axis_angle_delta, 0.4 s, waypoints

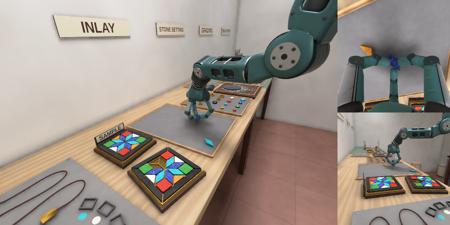R 478 -43 27, 1 0 -100, -89 46 -1, 20, tips 0 -18 136, 17 10 136, -15 9 136. Base. Camera 12 416 352, 76 -50 -41, -57 -82 -5

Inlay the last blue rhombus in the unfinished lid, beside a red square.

position: -4.4 8.9 1.1; rotation: -0.05 -0.09 0.99 11.2; gripper: 0.6; thumb: 0.0 0.4 -0.3; index: -0.8 -0.5 -0.5; middle: 0.8 -0.4 -0.5
base: 0.0 0.0 0.0
